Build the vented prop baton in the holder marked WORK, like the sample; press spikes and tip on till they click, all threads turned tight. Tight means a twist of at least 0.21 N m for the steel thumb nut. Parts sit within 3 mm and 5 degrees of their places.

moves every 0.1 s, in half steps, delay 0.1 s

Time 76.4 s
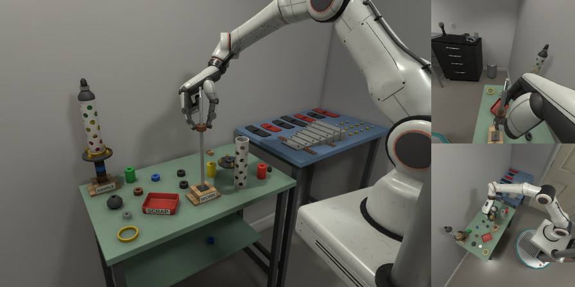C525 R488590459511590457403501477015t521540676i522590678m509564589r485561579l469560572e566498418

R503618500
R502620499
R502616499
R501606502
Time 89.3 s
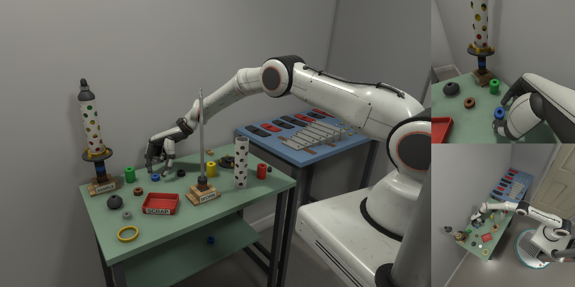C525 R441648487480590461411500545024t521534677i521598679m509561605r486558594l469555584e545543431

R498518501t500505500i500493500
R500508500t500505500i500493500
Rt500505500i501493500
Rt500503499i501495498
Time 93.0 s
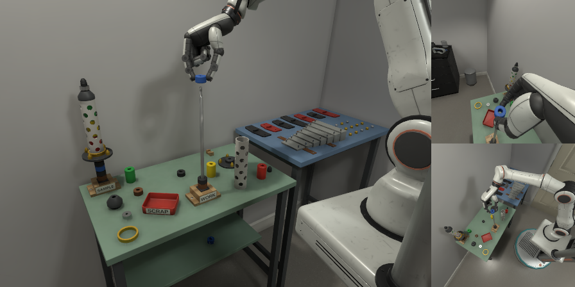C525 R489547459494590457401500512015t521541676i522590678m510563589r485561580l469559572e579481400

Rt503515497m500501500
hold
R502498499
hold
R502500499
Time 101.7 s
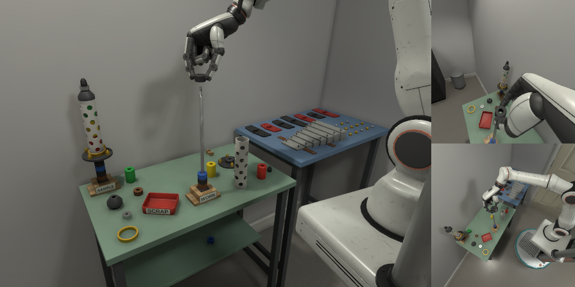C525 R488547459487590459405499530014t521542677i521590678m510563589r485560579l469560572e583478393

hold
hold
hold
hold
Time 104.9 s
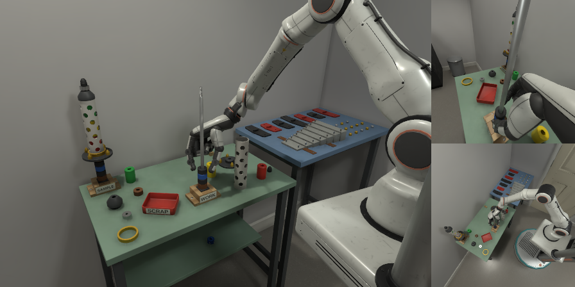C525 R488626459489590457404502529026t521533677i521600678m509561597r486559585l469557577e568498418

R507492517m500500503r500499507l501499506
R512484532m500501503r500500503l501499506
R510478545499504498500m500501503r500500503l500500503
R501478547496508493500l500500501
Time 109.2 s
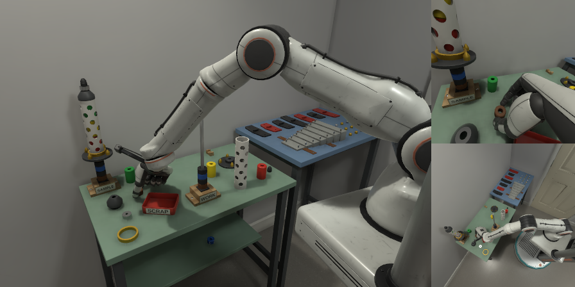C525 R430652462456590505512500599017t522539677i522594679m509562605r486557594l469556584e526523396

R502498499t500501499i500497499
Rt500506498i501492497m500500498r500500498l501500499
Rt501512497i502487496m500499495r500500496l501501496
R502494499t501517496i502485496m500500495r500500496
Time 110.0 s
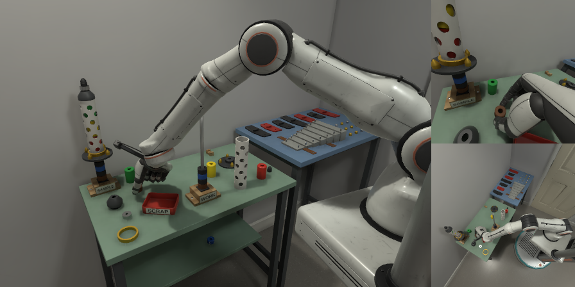C525 R430647462456590505512500599014t521541676i522590678m509562598r486557588l470557579e527521396

R502402496493486492500m500500496r500501496l500501497
R503390495491480489500
R512380492489476491500m500500496r499501496l500501497
R525382492489474491500
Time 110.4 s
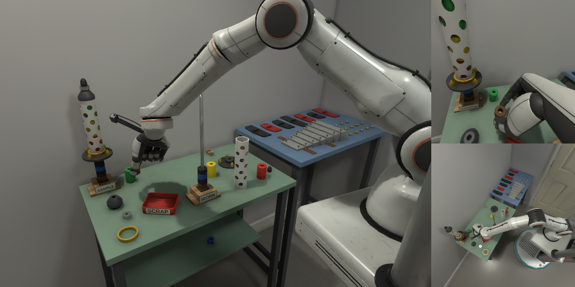C525 R431626460461592496501504600014t521541676i522591678m509562593r486558583l470558575e535508394

R539386490491472492500m500501497r499501497l500501497
R550388491490472495500
R560392490489472496500m500502498r500502498
R566396490489470496500
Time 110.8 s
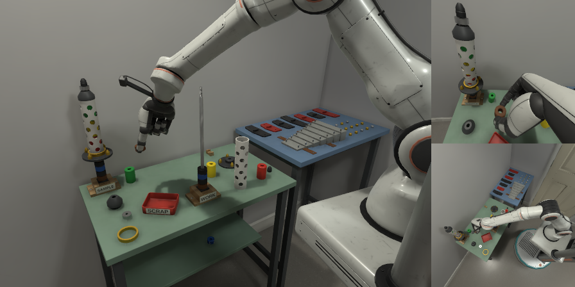C525 R440602458468593484482511598014t521541676i522591678m509563590r486559580l469559572e549493392

R570398489490470498500
R576396489492470499500
R578398492493468501500
R580398497495466504500
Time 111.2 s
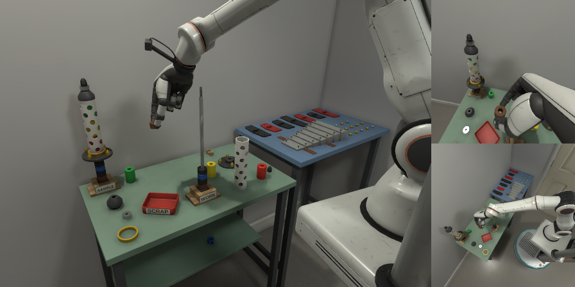C525 R455580455473592472461516591015t521541676i522591678m509564589r486560579l469559572e566482388

R582402503497466505500
R587404506499464508500
R587412509502464511500
R587416514505466514500
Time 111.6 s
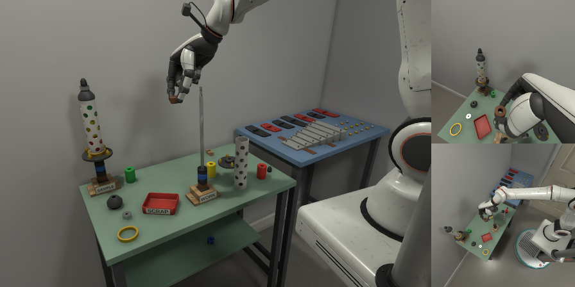C525 R472560455476591467439512578015t521541676i522591678m509564589r486560579l469559572e581475383

R577434515505470514500
R568450514503472513500
R549472510502478509500
R528494505502486506500
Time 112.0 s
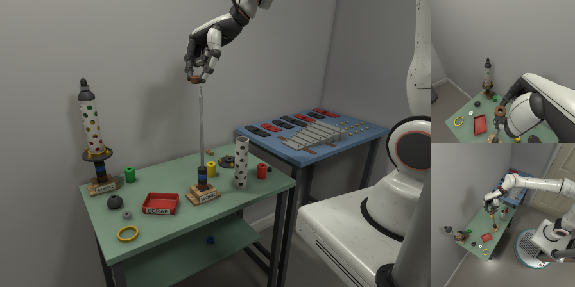C525 R487547458473590466423501564015t521541676i522591678m509564589r486560579l469559572e590473379

R513504502
hold
hold
hold
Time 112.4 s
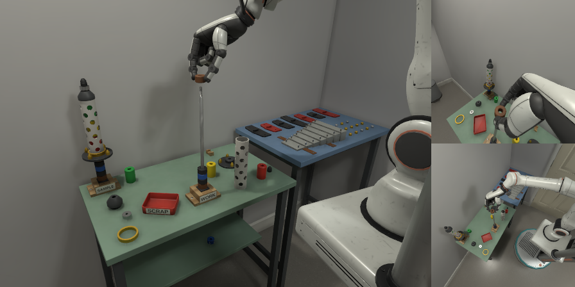C525 R489547459473590465420499560015t521541676i522591678m509564589r486560579l469559572e591473379

hold
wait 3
R503514497498500501500
R500534497
R502552499t503514497
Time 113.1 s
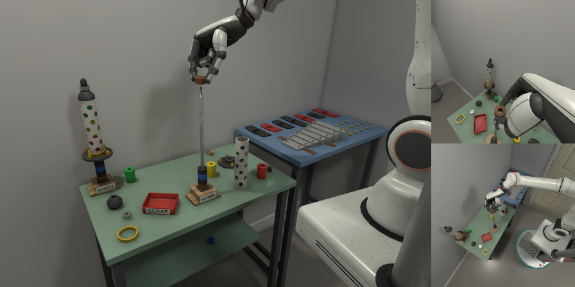C525 R489549459473590465420500560015t521541676i522591678m509564589r486560579l469559572e591473380

R502560499
R503568497
R503578497
R504602499
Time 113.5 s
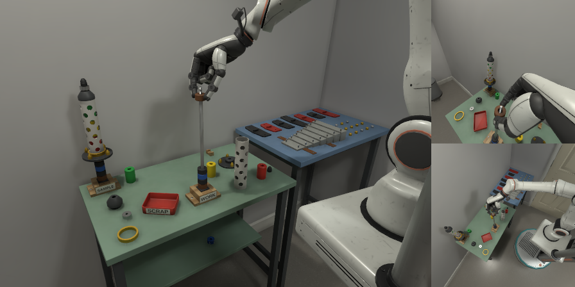C525 R489563459473589464420500560015t522541677i522590678m509564589r486560579l469559572e589474383

R503620500501500502500
R503630500
R502630499
R503626497
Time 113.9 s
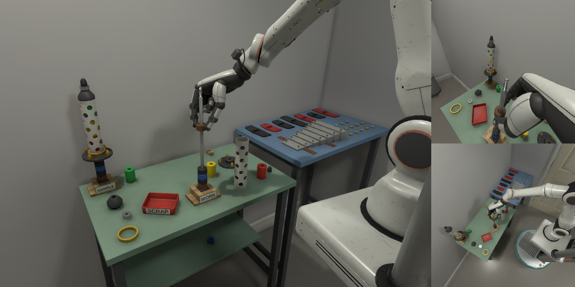C525 R489589459473589464420500560015t522541677i522590678m509564589r486560579l469559572e583477392

R504622499
R503602500
R502580499
R502554499
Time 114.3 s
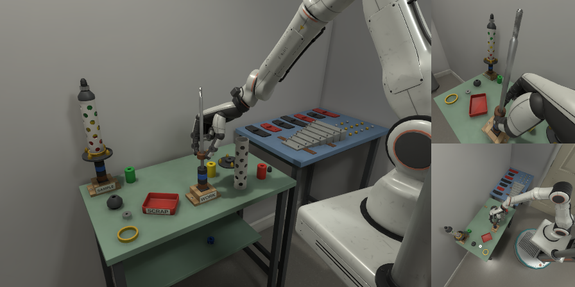C525 R489614459473589464420500560015t522541677i522590678m509564589r486560579l469559572e576485404

R502534499t501511497i501489497
R503518500t500504499i500496499
R502508499500500500500t500499500i500501500
Rt500499500i500501500
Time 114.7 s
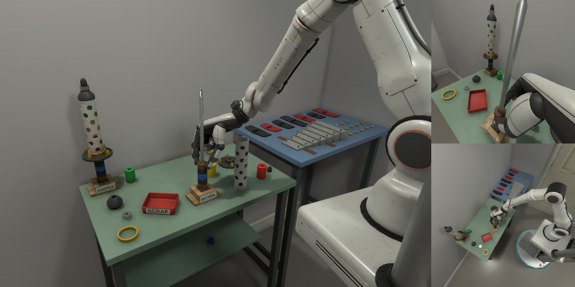C525 R489622459473589465420500560016t522540677i521591678m509564589r486560579l469559572e573488409

Rt500498500i500502500
Rt500498500i500502500
Rt500495500i500506500m500499502r500499502l500499502
Rt500494500i500507500m500500503r500496504
Rm500497511r500498509l501497507
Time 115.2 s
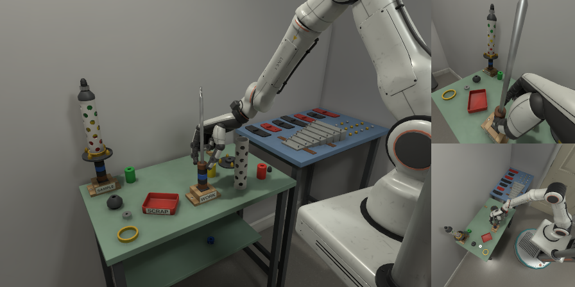C525 R489622459473589464420500560023t522536677i521596678m509563590r486560580l469559573e572489409

Rm499499512r500499506l501498504
R504496502m499498511r500500504l501498508
R513492512m500501506r500500503
R523486523l501499506
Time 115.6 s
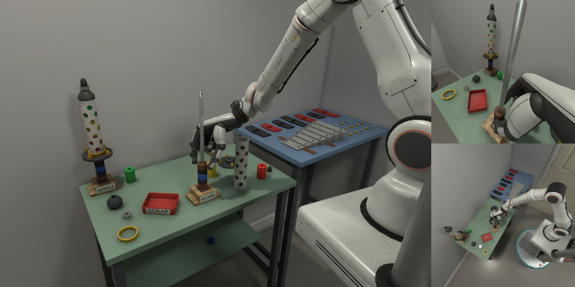C525 R489621460473589464420500560027t522532677i522601678m509561603r486557588l469556580e572489409

R522486526m500501502r500500503
R518488521r500500503
R511494509r500500503
Rr500500503
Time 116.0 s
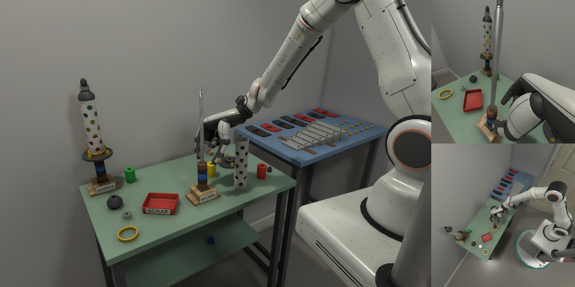C525 R493619465473589464420500560028t522532677i522601678m509562605r486557592l470555585e575488410

R502498499
hold
hold
Rt499495501i499506501
Rt499481503i499521503
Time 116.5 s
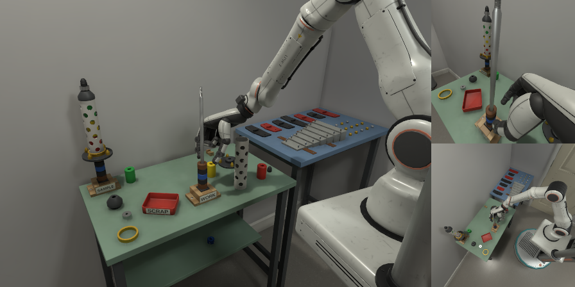C525 R493619465473589464420500560028t522532677i522601678m509562605r486557594l470555585e575489410

Rt499466501i499533501
Rt500462498i500539496
Rt501470496i501527495
hold
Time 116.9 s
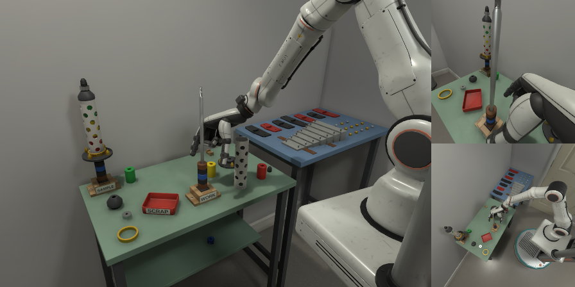C525 R493619465473589464420500560084t521496678i521640678m509562605r486557594l470555585e575488410

hold
hold
R497504518t500501500i500492502
R490514543t500507501i500486502
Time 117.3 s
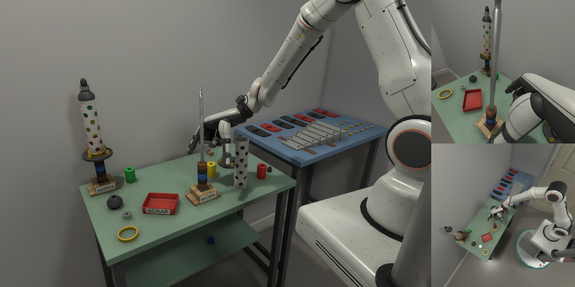C525 R493619465473589464420500560099t522484675i521648676m509562605r486557594l470555585e575488410

R485526574500498500500t500512501i500483501
R491536596502498499500t500515501i500488500
R518546606502498499500t499513500i500489500
R549550601503498500500t499512500i500488500
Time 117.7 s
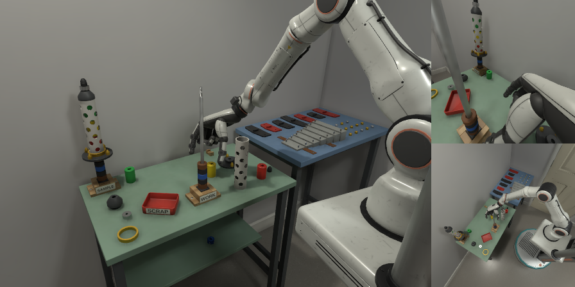C525 R491626482475590464419501559076t522499677i522629678m509562605r486557594l470555585e572498421

R573548598504498502500t500512500i500488500
R584544596506498500500t500512500i500488498
R589538592506498500500t500511500i500488489
R585536585506498500500t500509498i501488483
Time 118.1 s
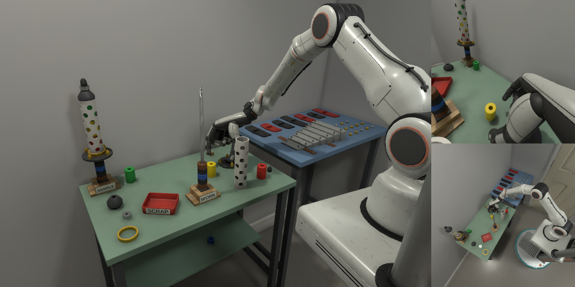C525 R506636504476590465417500556053t521513677i522613677m509562605r486557594l470555585e576513435

R574538576t500509493i502490482
R553538560503500500500t501510485i501497491
R523534536503500500500t501509484i501497495
R505526517t500504490i500499498
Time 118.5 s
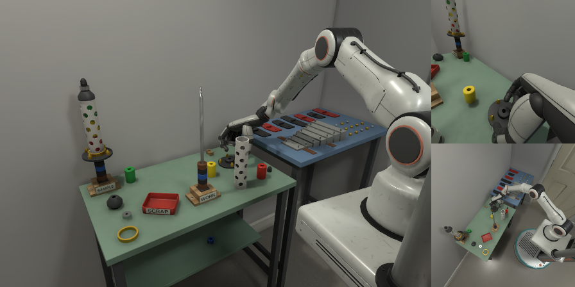C525 R520645519476591466417499555034t523527666i523602658m509562605r486557594l470555585e583527444

R497514505t501505491
Rt500503499i500498499r500500499l500500499
Rt500501498i499500500r499500500l500501500
R500496497502500499500t499499502i500499500l500500499
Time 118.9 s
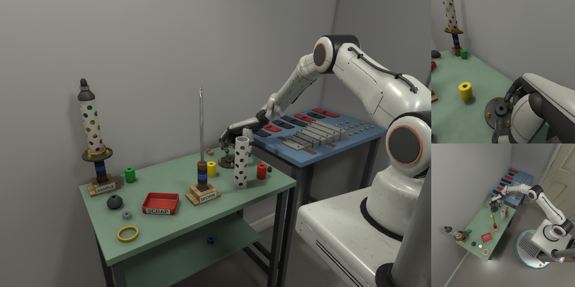C525 R519648521476591466417498555027t523532657i523600656m509562605r486557594l470555584e583531446

Rt500503499i500496499m500500497r500500498l500500498
Rt501501497i500501500m500500501r501500500l501500500
Rm500500501r500500501
hold
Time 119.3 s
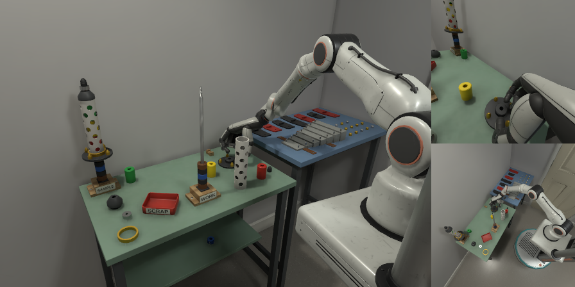C525 R519648521476591467417499555025t523534656i524598656m509562604r486557593l470556584e583530446

Rl500500501
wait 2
R486514502
R474528504
R479536503
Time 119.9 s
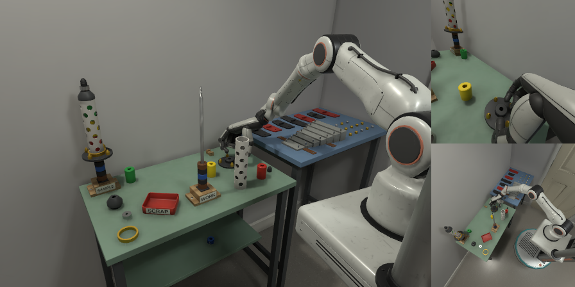C525 R518649521476591467417498555027t523533654i523600656m509562605r486557594l470556585e583532446

R490532501t500505500i500497500
R497520500501500502500t501507500i501495500
R500508500
Rt500499500i501495500
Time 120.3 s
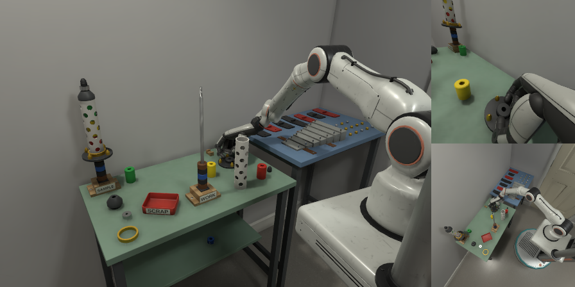C525 R515656521476591466416499555023t524536655i524598656m509562605r486557594l470556585e581538448

Ri499500500
Rt500505498i501494498m500500498r500500498l500500498
Rt501513496i502488495m500500495r500500496l501500496
R500496497t502518494i503484493r500500496
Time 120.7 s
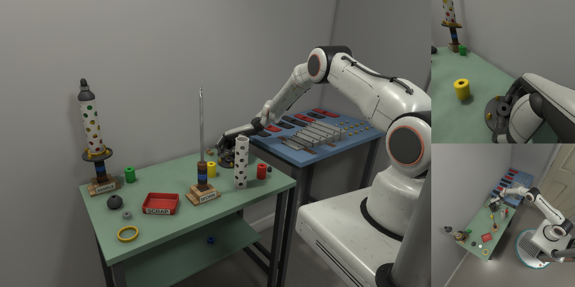C525 R515656522476591467416498555021t524536654i524595656m509562605r486557594l470556585e581538448

R500480497t501514495i502487494m500500495r500500496l501501496
R500458497t501511497i502490497m500500496r500500496l501501496
R496438490500494500500m500500496r500500496
R492426478500488500500t500509497i501491497m500500496r500501496l501501497
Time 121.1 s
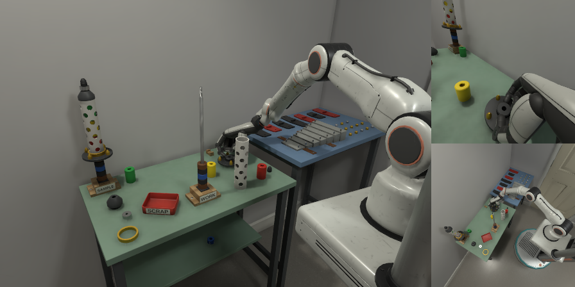C525 R515652521476591467417498555018t524539654i524594655m509562599r486557589l470557579e581535447

R483410462500480500500t501510496i501489496m500500496r500501496l500501497
R475394447500474500500t501512495i502487495m500500496r500501496l500501497
R470386438499470498500t501514495i502486495m500500496r500501496l500501497
R472384437497468500500t502516494i503484494m500501496r500501497l500501497
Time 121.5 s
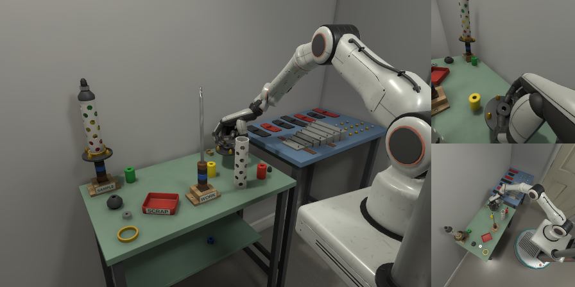C525 R512634514480592465410497544018t524539654i524594656m509562594r486558584l470558575e580523442

R471382440497466500500t502517494i503484493r500502497
R474378443497466500500t502518493i503482492m500502498l500501499
R475374447497466500500i503483493r499502499
R475372450497466500500
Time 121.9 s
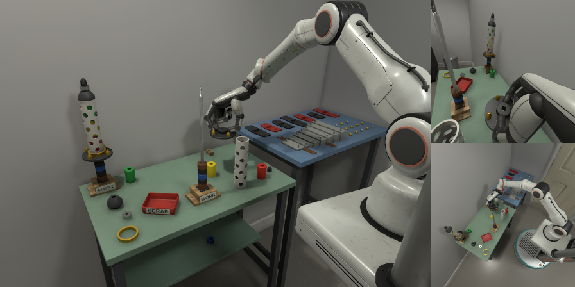C525 R506609501489592462402498522018t524539655i525593656m509563590r486559580l469559573e577510434

R475370450496464498500
R476372452494464500500
R478374453494466500500
R476372452497464500500
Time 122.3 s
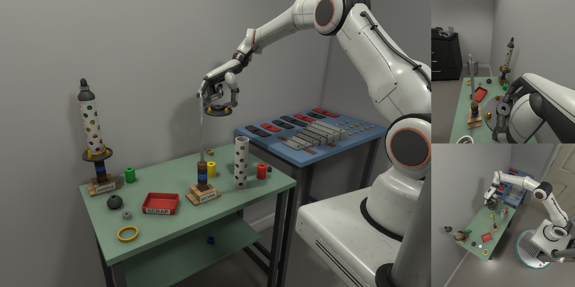C525 R502583491499592461400498497019t524539654i525593656m509564589r486560580l469560573e574505428

R474376443497462500500
R470386433496462498500
R467406420496464498500
R463430410496464498500
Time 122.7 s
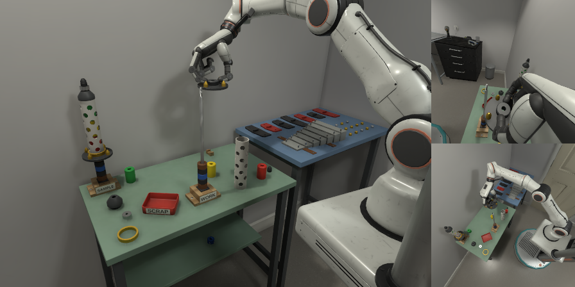C525 R497557479510592462405498470019t524539655i525593656m509564589r486560580l469560573e569505426

R465464408496468498500
R469490419496474498500
R482510444496482498500
R491516468497490500500
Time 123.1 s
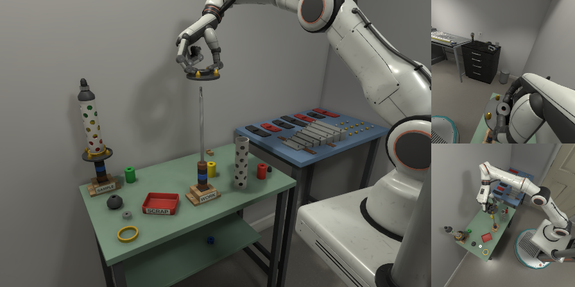C525 R490548461519592465414499449019t524539654i525593656m509564589r486560580l469560573e562502420

R498512486
hold
hold
hold
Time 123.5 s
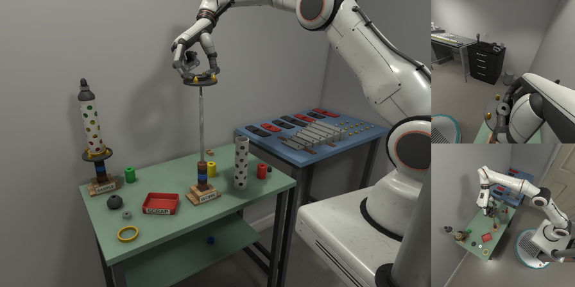C525 R488551457521591465416498445019t524539654i525593656m509564589r486560580l469560573e561502418

hold
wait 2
R504512499501494502500
R504528499503490500500
R502546499
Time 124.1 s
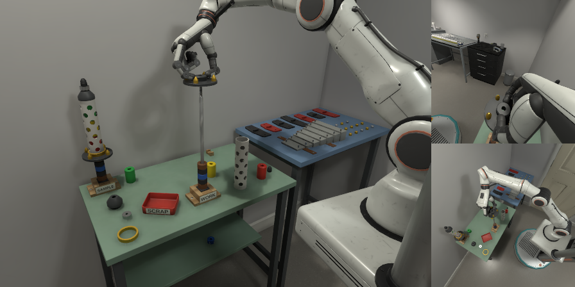C525 R489552457521592466417498444019t524539654i525593656m509564589r486560580l469560573e561502419

R502554499
R504562499
R504570499
R503588500
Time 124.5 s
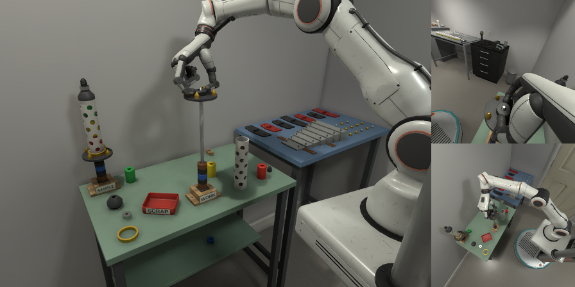C525 R489564457523592467419499442019t524539654i525593656m509564589r486560580l469560573e560503419

R502610499
R502620499
R504620499
R504618499
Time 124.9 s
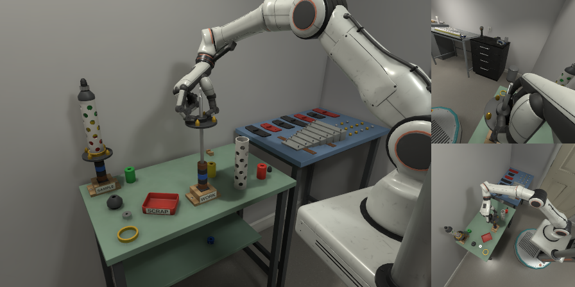C525 R488587457523591466419499442019t524539654i525593656m509564589r486560580l469560573e558507421

R503610500
R502590499
R502572499
R503548500
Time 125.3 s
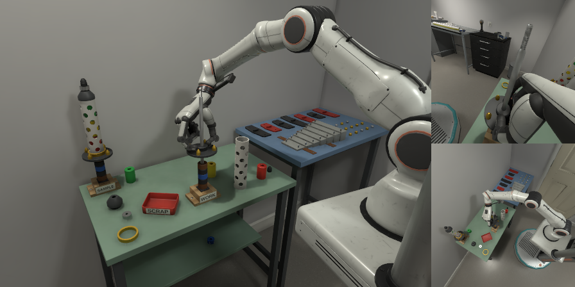C525 R488611457523591466419499442019t524539655i525593656m509564589r486560580l469560573e555515426

R503530500t501514495i501487495r500501499
R503516500501498502500t500505499i500495499
R502506499t500499500i500501500r500499500
R502498499501500502500t500498500r500499500
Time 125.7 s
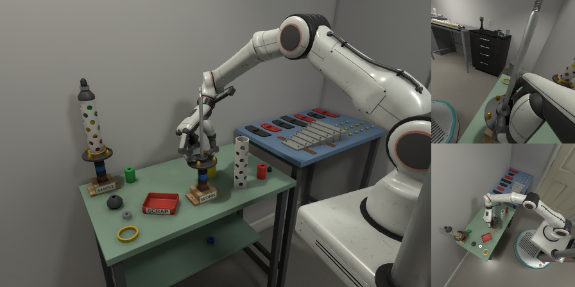C525 R489620457523591467419499442019t524539655i524594656m509564589r486561580l469560572e554519427

Rt500498499i501502499
Rt500498500i500502500
Rt500497501i500504500
Rt500497500
